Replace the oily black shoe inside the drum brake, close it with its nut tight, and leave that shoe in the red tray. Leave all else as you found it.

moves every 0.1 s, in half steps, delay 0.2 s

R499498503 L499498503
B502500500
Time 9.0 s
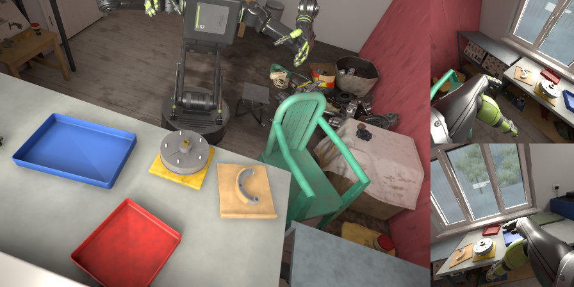C549 R475600489552550431435471429096t515488623i521606624m504606625r487607622l472604602e403626548 L593620486432560458442492581096t515512623i521394624m504394625r487393622l472396602e642649563

B507498500
B514496500
B521494500
B528493500
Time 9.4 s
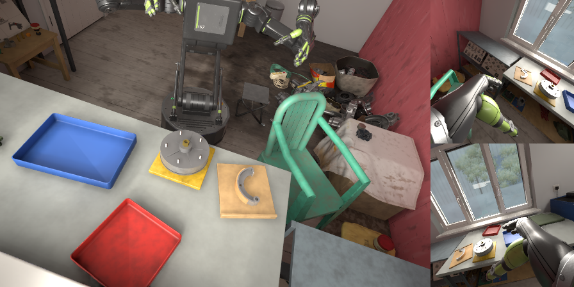C549 R475600488552550431436470430096t515488623i521606624m504606625r487607622l472604602e402626547 L593619485432560457442493581096t515512623i521394624m504394625r487393622l472396602e641649562

B535491500
L499500496 B541489500
B546488501
B551487501
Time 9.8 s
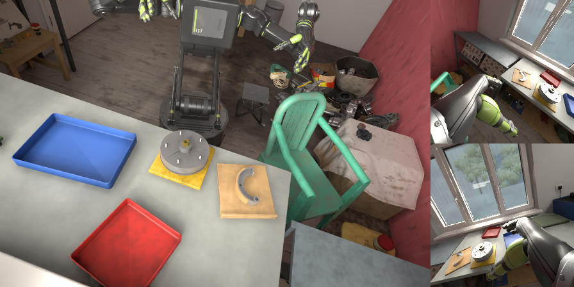C549 R472600474552550431435470430096t515488623i521606624m504606625r487607622l472604602e400626535 L590619472432560457442492581096t515512623i521394624m504394625r487393622l472396602e639649551

B556486500
B559485500
B563484500
B566483500
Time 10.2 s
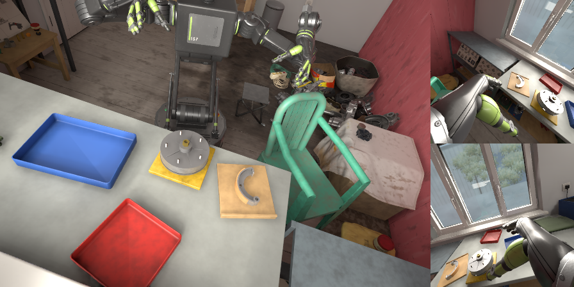C549 R467600451552550431436471429096t515488623i521606624m504606625r487607622l472604602e395626513 L585619449432560457442492581096t515512623i521394624m504394625r487393622l472396602e634649529

B568482500
B569482501
B568482501
B568482500
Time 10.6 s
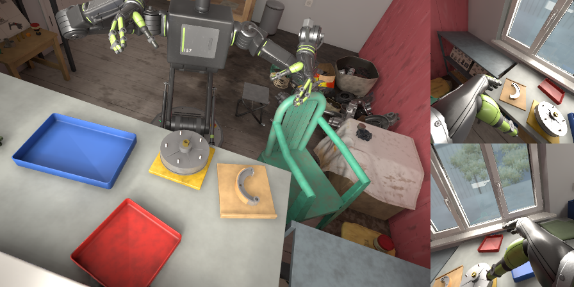C549 R461600422552550431436471429096t515488623i521606624m504606625r487607622l472604602e389626485 L579620420432560457442492581096t515512623i521394624m504394625r487393622l472396602e628649501

B567483500
B566483500
B563484501
B560484501
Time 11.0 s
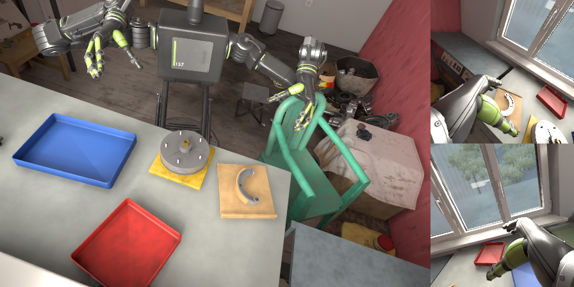C549 R454600392553550431436471429096t515488623i521606624m504606625r487607622l472604602e383626455 L573620390432560457442492581096t515512623i521394624m504394625r487393622l472396602e622649471

B555486500
B550487500
B546488500
B541489500
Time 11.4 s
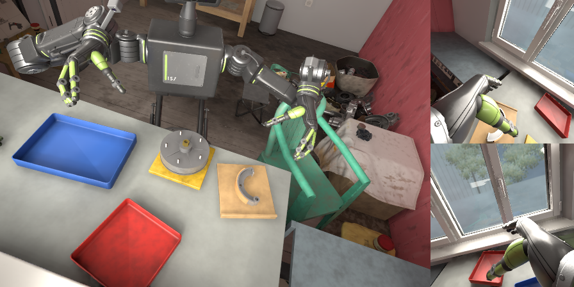C549 R449600367553551432436471429096t515488623i521606624m504606625r487607622l472604602e377626429 L568620365432560458442492581096t515512623i521394624m504394625r487393622l472396602e616649446

B534491500
B527493501
B520495500
B514497500
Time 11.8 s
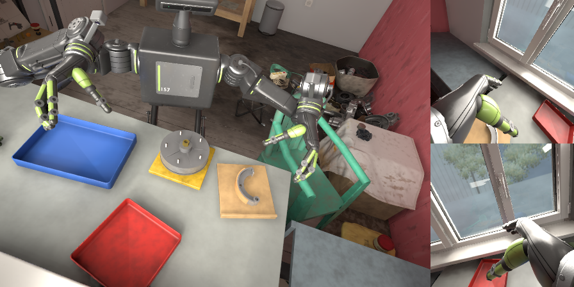C549 R445600350553551432436471429096t515488623i521606624m504606625r487607622l472604602e373626411 L564620348433560457442492581096t515512623i521394624m504394625r487393622l472396602e612649428

B507498500
hold
hold
hold
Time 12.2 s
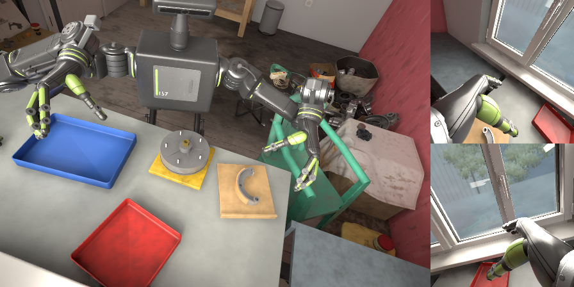C549 R445600345553550432436471429096t515488623i521606624m504606625r487607622l472604602e372626404 L563620343433560457442492581096t515512623i521394624m504394625r487393622l472396602e611649421

hold
hold
hold
hold
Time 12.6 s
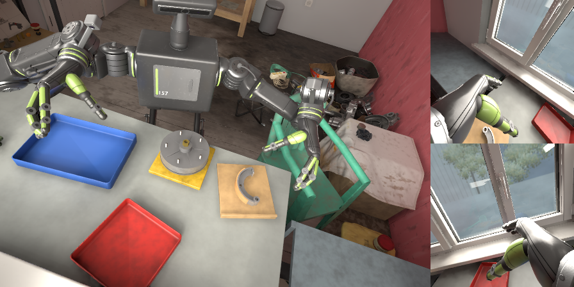C549 R445600346553550432436471429096t515488623i521606624m504606625r487607622l472604602e372626404 L563620344433560457442492581096t515512623i521394624m504394625r487393622l472396602e611649421

hold
Rm500497500
Ri498500500m500480498r500487501l500497502
Ri496500500m501453483r500460494l502476507
Ri495500500m502444459r502439468l506444494
Rm502460454r503449451l507439465
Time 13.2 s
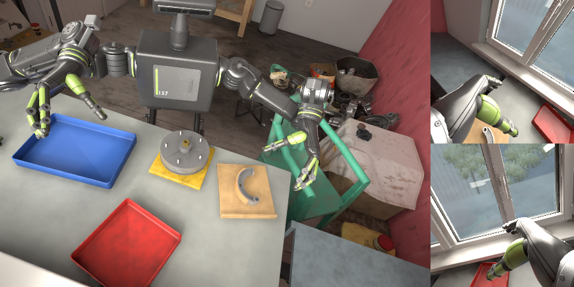C549 R445600346553550432436471429096t515488623i521606624m504600625r487604622l472604603e372626404 L563620344433560457442492581096t515512623i521394624m504394625r487393622l472396602e611649421

Ri498500500m501484467r502475453l504462454
Rr501495474l501490464
Rm500500496l500501488
Rt500502501i500498501l501501495
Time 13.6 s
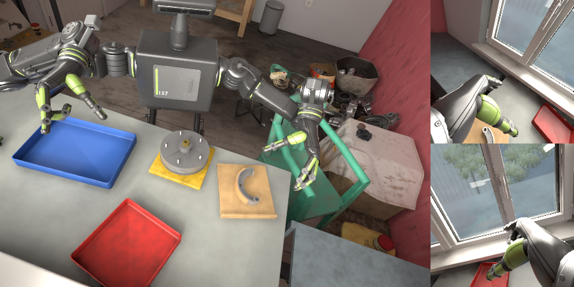C549 R445600346553550432436471429071t515488623i516604624m506544579r490540576l479538575e372626404 L563620344433560457442492581096t515512623i521394624m504394625r487393622l472396602e611649421

R508502504503502501500t500512501i500489501r500500499 L498500501497502499500
R518508509507506502500 L496502501496506495500
R537518517516510503500t500513501i499486501 L495504504493514490500
R556528524523514507500i499487500e561448453 L493506504487520485500
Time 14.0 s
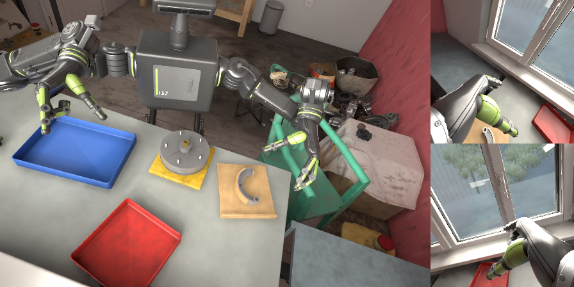C549 R445600346552551432436471429067t515490624i516601625m506544575r490540567l479539561e373625404 L563620344432560457442493581096t515512623i521394624m504394625r487393622l472396602e611650421

R566534529528516508500t500505499i500487500e569426461 L492510502484524484500
R569536530530520509500t500509500i500490500e576418467 L492510502484526482500
R564538530530520509500t500510500i500488500e577410484 L490510503484528482500
R560538531530520509500t500510500i500489500e573404499 L488510502483528480500
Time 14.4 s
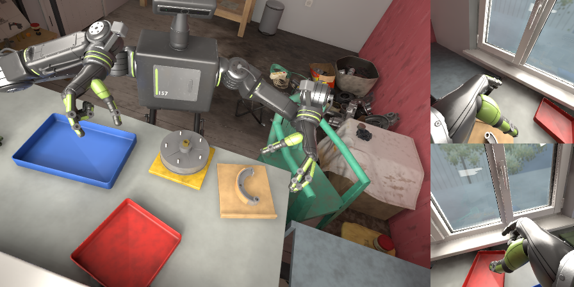C549 R456607350544563436430479432045t515504625i515583625m506544575r490540566l479539560e384615395 L562622344433564461454505588096t515512623i521394624m504394625r487393622l472396602e612652424

R554536531530520507500t500508500i500494500e575408510 L486510502481528481500
R552538532530522507500t500509500i500496500e580422508 L487510504482528483500
R550538530530522507500e582440507 L487510504484526482500
R550538530530522507500t501516497i502480495m500500498r500501498l500500498e583454505 L486510502483526480500
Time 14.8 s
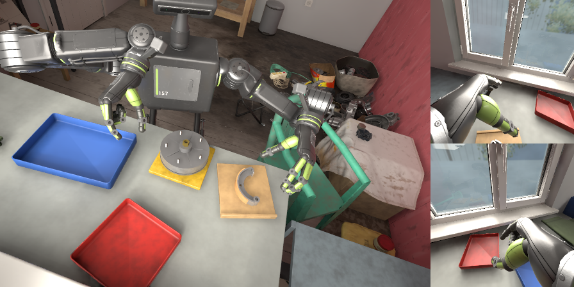C549 R469616356530578446421488440027t515515625i515571626m506544574r490540566l479539560e400596394 L560624344435569467475522594096t515512623i521394624m504394625r487393622l472396602e612655426

R548536533530520507500t500504500i500499500m500500499r500501500l500500499e583464505 L486510502483526480500
R549536535530520507500m500500501e584468507 L487510504484528482500
R550538538530520507500t499496501m500500501r500500501l500500501e586470512 L487510504484528482500
R551538540530520507500e586474519 L487510504483528480500
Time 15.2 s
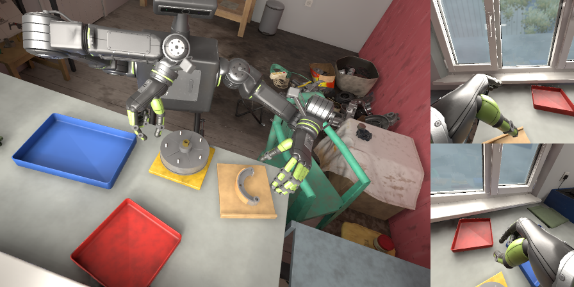C549 R479625363517590460412495452008t516528624i516560623m506544573r490540565l479539559e418585395 L557627345439574471498535593096t515512623i521394624m504394625r487393622l472396602e611657426

R551536542530522507500e586480520 L486510502483526480500
R552536544527522506500e585498508 L486510502481526481500
R553536546527522506500e581516497 L487510504481528481500
R551536547527520506500e576524494 L485510505483528480500
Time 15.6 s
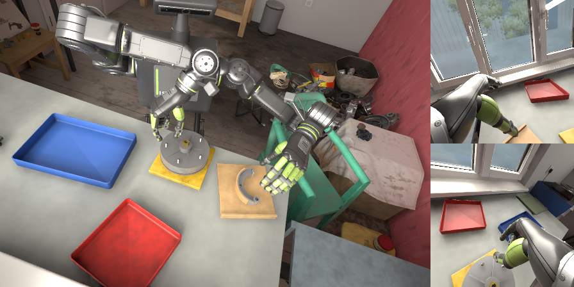C549 R490634372507597479406499466017t515524625i515569626m506544574r490540566l478539560e437580398 L555630345444579474522545586096t515512623i521394624m504394625r487393622l472396602e610659425

R541528537522516503500e561518501 L484510503483528480500
R528518527515510501500e542510505 L487510504484526482500
R513508515509504501500 L485510505484526482500
L485510505483528480500
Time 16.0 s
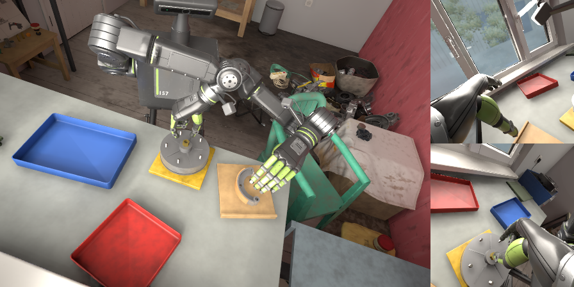C549 R501641382500600496402500481017t515524625i515569626m506544574r490540566l478539560e452583398 L553633346450583474546551573096t515512623i521394624m504394625r487393622l472396602e608661422

R499498503 L485510505483528480500
R497498503 L487510504483526480500
L487510504484526482500
L487510504484526482500
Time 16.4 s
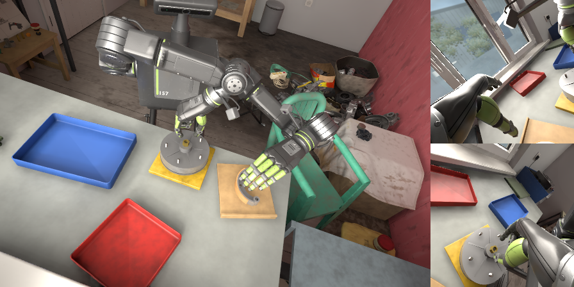C549 R503643383500600500402500483017t515524625i515569626m506544574r490540566l478539560e455584398 L551636346457586473566551555096t515512623i521394624m504394625r487393622l472396602e605662418

L490506503489520485500
L493502504493514490500
L495500504494508496500
hold
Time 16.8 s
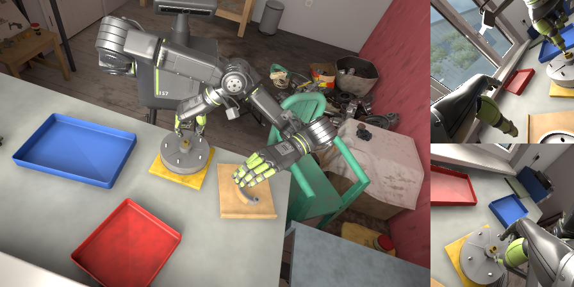C549 R503643384500600500402500483017t515524625i515569626m506544574r490540566l478539560e455584398 L549639347463588471581546537096t515512623i521394624m504394625r487393622l472396602e603661415

hold
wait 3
R497496503 L497496503
hold
hold
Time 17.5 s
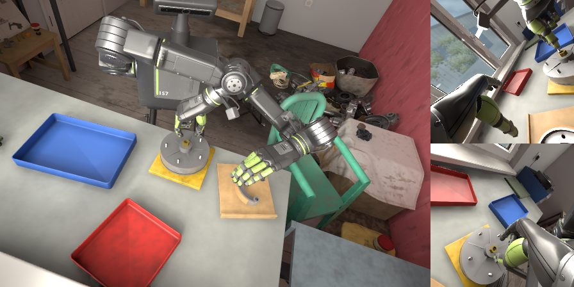C549 R503643384500600500402500483017t515524625i515569626m506544574r490540566l478539560e455584398 L548639347464588470583545533096t515512623i521394624m504394625r487393622l472396602e603662414

hold
R496500501500544500500e516494512
R496500501500586500500e529494518
R500496500500602500500e525500511
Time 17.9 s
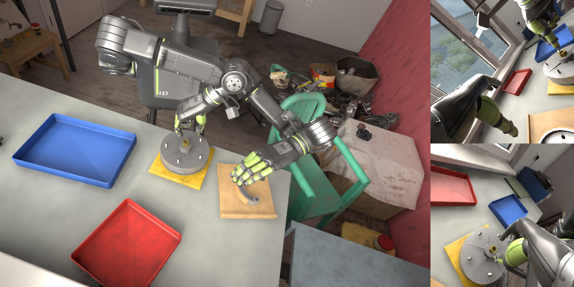C549 R503642384500600501401500486017t515524625i515569626m506544574r490540566l478539560e455584398 L548639347464588470583545533096t515512623i521394624m504394625r487393622l472396602e603661414

R498496501500604500500
R496498501500604500500e477532461 L496498501
R496500501502604499500e451550438
R496500501502604499500e433556435
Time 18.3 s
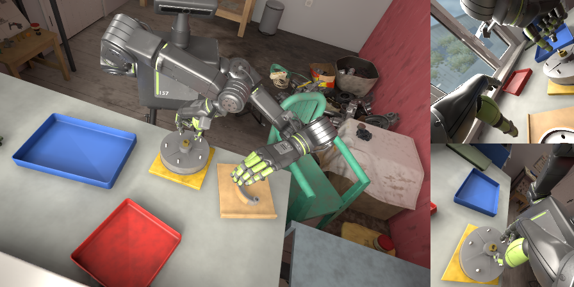C549 R503642384500600500418500558017t515524625i515569626m506544574r490540566l478539560e459583400 L548639347464588470583545533096t515512623i521394624m504394625r487393622l472396602e603661414

R496498501500606500500e421552444
R497498503500604500500e415532464
R499496503502604499500
R499496503502604499500
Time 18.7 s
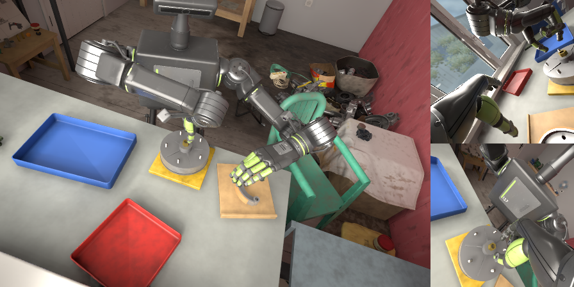C549 R503642384500600500481500598017t515524625i515569626m506544574r490540566l478539560e445594388 L548639347464588470583545533096t515512623i521394624m504394625r487393622l472396602e603662414

R498498501500598500500
R496502501499566498500
R495508504499530498500
R497518505499520498500
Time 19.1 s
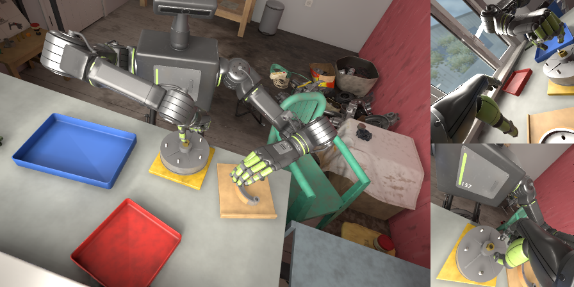C549 R503643384499600501551500586017t515524625i515569626m506544574r490540566l478539560e427592388 L548639347464588470583545533096t515512623i521394624m504394625r487393622l472396602e603662414

R496526506498522501500
R494530506498524501500
R494528506499522498500
R495524504499516498500
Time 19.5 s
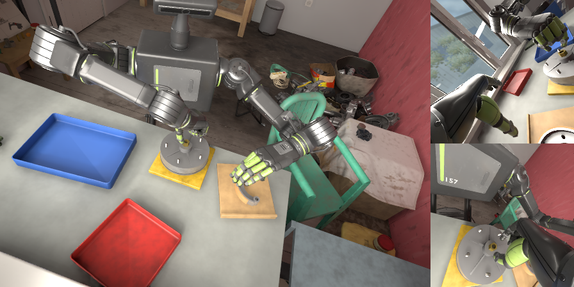C549 R502647385499600500565500576017t515524625i515569626m506544574r490540566l478539560e421590390 L548639347464588470583545533096t515512623i521394624m504394625r487393622l472396602e603662414

R497520503500512500500
R499514503
R499508503
hold
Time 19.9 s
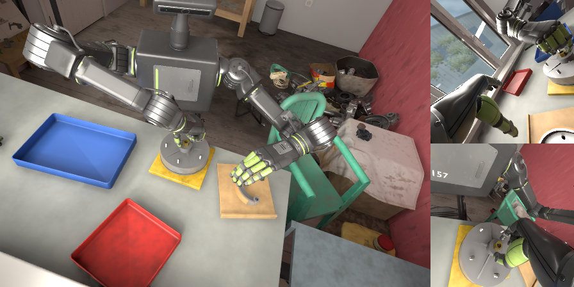C549 R502653385500600500573500568017t515524625i515569626m506544574r490540566l478539560e418591391 L548639347464588470583545533096t515512623i521394624m504394625r487393622l472396602e603662414

R496500501499502498500
hold
hold
R501498504t500506500i500494500
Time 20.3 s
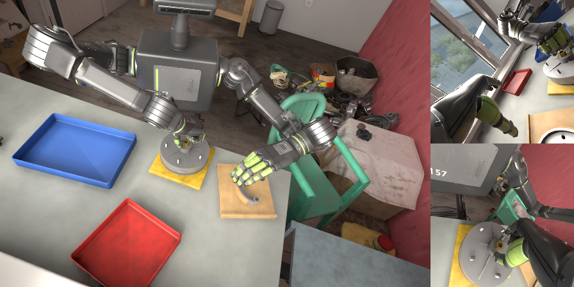C549 R502654385500600500574500568017t515524625i515569626m506544574r490540566l478539560e418591390 L548639347464588470583545533096t515512623i521394624m504394625r487393622l472396602e603662414

R502498506
Rt500506500i500494500
Rt500505500i500494500
Rt500505500i500494500
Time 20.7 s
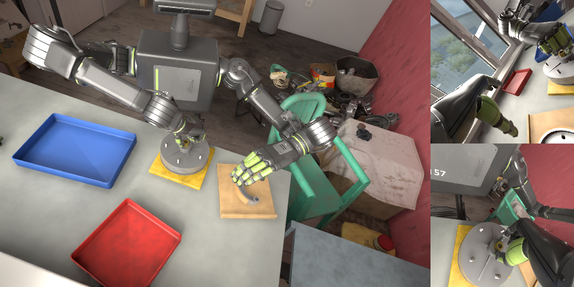C549 R502654385500600500574500568010t515529625i515564626m506543574r490540566l478539560e418591391 L548639347464588470583545533096t515512623i521394624m504394625r487393622l472396602e603662414

Rt500501499i500497499
Rt501514496i502486495m500500499r500500499l501500499
Rt503527489i505474488m500500497r500500497l501500497
Rt504536483i507465482
Ri507466482m500500497r500500497l501500497
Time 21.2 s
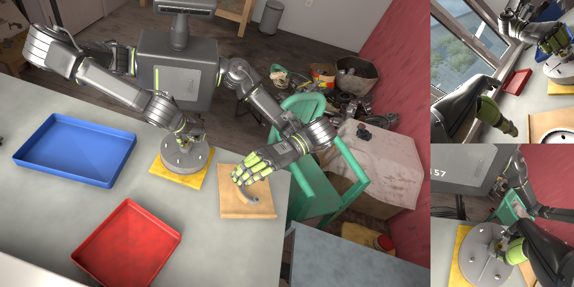C549 R502654386500600500574500568005t515532624i515561626m506544574r490540566l479539559e418591391 L548639347464588470583545533096t515512623i521394624m504394625r487393622l472396602e603662414

Rm500500497r500500497l501500497
R499498503500496500500m500500497
R497498503500484500500m500500497r500500497l500500498
R497498505498470501500i507465482m500500497r500500497l500500498
R497498505498464501500
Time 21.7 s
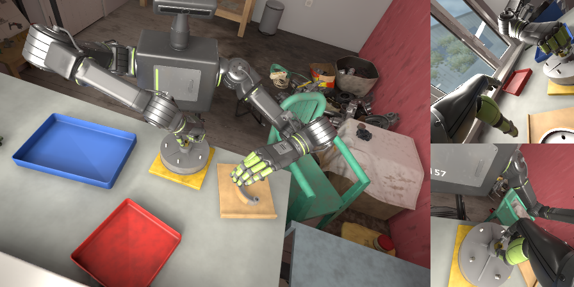C549 R502654385500600500573499568004t515533624i516560625m506544569r490540561l479539555e418591390 L548639347464588470583545533096t515512623i521394624m504394625r487393622l472396602e603662414

R496498506500464500500m500500497r500501497l500501498
R494498506500466500500
R492498507501472502500i507465481m500500497
R492498507501476502500
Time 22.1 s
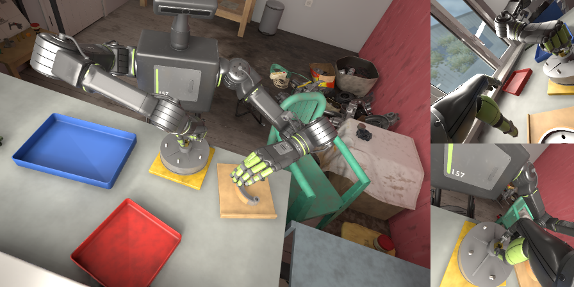C549 R502654385501600500555500583004t518533624i515560626m506544566r490540558l479539553e422594387 L548639347464588470583545533096t515512623i521394624m504394625r487393622l472396602e603662414

R492498507501478502500t498534484m500501498r499501499l500501499
R491498505501480502500
R491500505501480502500
R491500505500482500500r500502499l500501500
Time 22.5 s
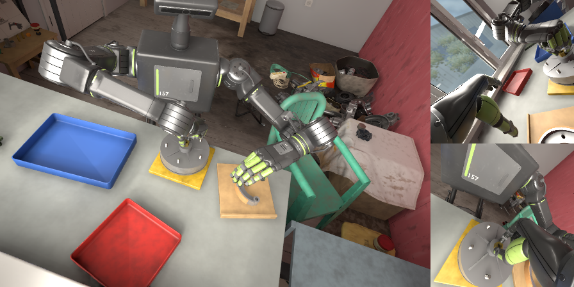C549 R502653385501600500540500592004t519533624i515561626m506544563r490541557l479540552e426596386 L548639347464588470583545533096t515512623i521394624m504394625r487393622l472396602e603662414

R491498505500482500500
R493498504501484502500
R493500504499486503500
R495500504498488501500
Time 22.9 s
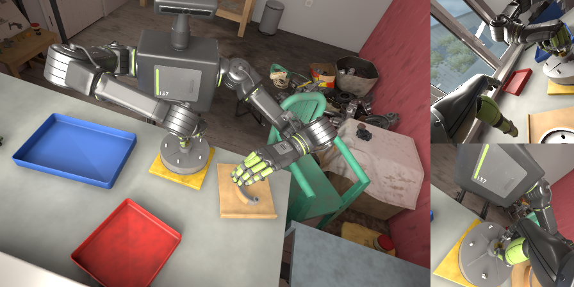C549 R502653385501600500528500596005t517533624i515561626m506545563r490543556l478542551e428598385 L548639347464588470583545533096t515512623i521394624m504394625r487393622l472396602e603661414

R497498503500492500500
hold
Rt511534484
R499498503
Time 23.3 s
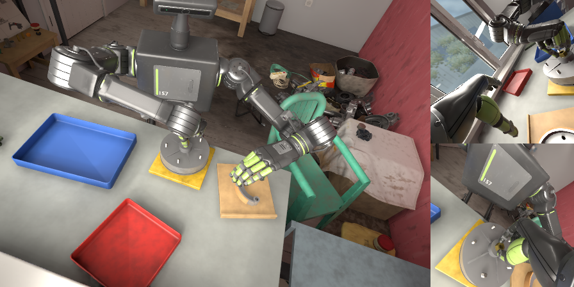C549 R501654386500600500520500598004t508533624i516559625m506545563r490543556l478542551e430598384 L548639347464588470583545533096t515512623i521394624m504394625r487393622l472396602e603662414

hold
R499498503498498501500t512531486i505469484
R501498502498490501500t512527489i504474488
R504498501500480500500t512524491i503478490
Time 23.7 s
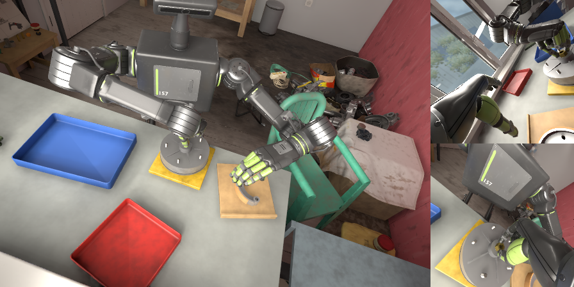C549 R501654386500600500520500598004t508533624i517559625m506545563r490543556l478542551e431598384 L548639347464588470583545533096t515512623i521394624m504394625r487393622l472396602e603662414

R503498501500466500500t511521493i503480492
R501500502499452498500t508520493i502482493
R497500503500428500500t506519494i500483493
R495500504500408500500t504517494e566526496
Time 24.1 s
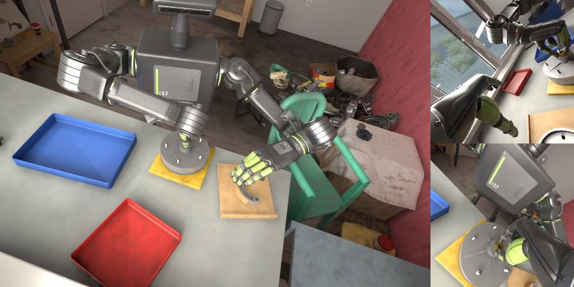C549 R502653386500600500501500600005t515532624i519560626m506545563r490543556l478542551e435600384 L548639347464588470583545533096t515512623i521394624m504394625r487393622l472396602e603662414

R497500503498400501500i501484494
R496500501497398499500t501516495i502485495e559488519
R496500501497396499500t500516495e555452539
R496500501498398501500e541442543
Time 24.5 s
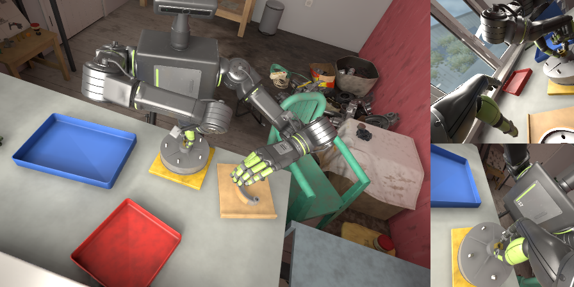C549 R502653386500600500439500579006t518532624i515560625m506545563r490543556l478542551e447604383 L548639347464588470583545533096t515512623i521394624m504394625r487393622l472396602e603661414

R496500501498398501500e525458532
R496500501500398500500t499515496i502485495
R496500501500398500500
R496500501499398498500e480478509
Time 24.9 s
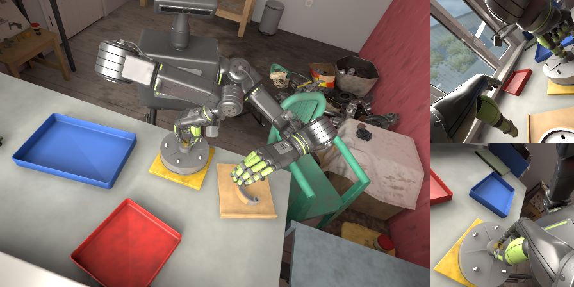C549 R502653386500600500401500516006t518532624i515560626m506545563r490543556l478542551e455594390 L548639347464588470583545533096t515512623i521394624m504394625r487393622l472396602e603661414

R496500501499398498500t499515495
R498500501497398499500
R498500501499398498500e447488498
R499498503499398498500e437466514
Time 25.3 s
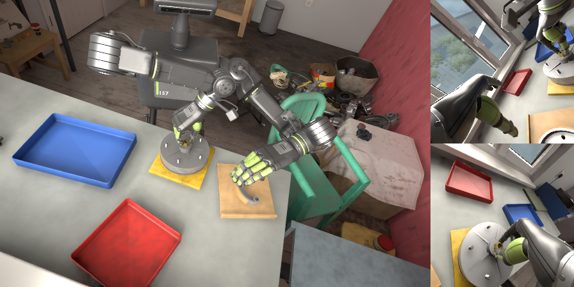C549 R502653385500600500417500444006t517531625i516560625m506545563r490543556l478542551e451590392 L548639347464588470583545533096t515512623i521394624m504394625r487393622l472396602e603661414

R497498503500398500500e426474511
R497498503500398500500
R497500503499398498500e404542470
R497500503501398497500
